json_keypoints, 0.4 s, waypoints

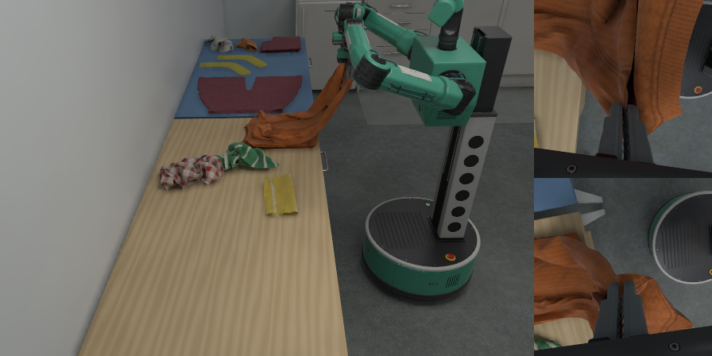R 433 -219 1116, 0 0 -100, -100 0 0, 3. L 434 1 1115, 1 -1 -100, -100 0 -1, 3. Base. Camera 721 1881 1896, 3 -82 -57, -100 -2 -3
{"right": {"points": [432.3, -219.5, 1235.9, 444.4, -219.3, 1116.0, 421.4, -219.4, 1115.9]}, "left": {"points": [432.9, 1.9, 1235.0, 422.3, 1.2, 1114.9, 445.6, 1.2, 1115.1]}, "base": [0.0, 0.0, 0.000]}

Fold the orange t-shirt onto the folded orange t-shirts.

{"right": {"points": [437.4, -219.6, 1234.1, 447.5, -219.4, 1114.1, 427.5, -219.5, 1114.1]}, "left": {"points": [438.1, 1.8, 1233.1, 428.6, 1.1, 1113.0, 448.6, 1.1, 1113.1]}, "base": [66.3, -1.3, 0.000]}
